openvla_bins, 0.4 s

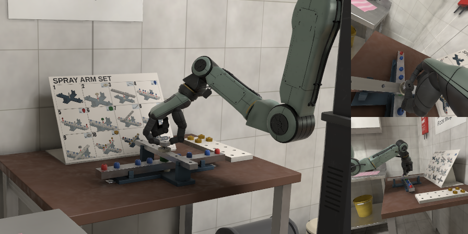R -34 86 1630, -3 98 19, -99 -1 -12, 14, tips 22 33 128, 24 79 131, 8 54 76, -13 52 68. Base. Camera 487, 3 -98 -19

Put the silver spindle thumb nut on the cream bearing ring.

130 128 127 125 212 144 1 128 129 128 128 128 128 128 128 128 128 128 128 128 128 128
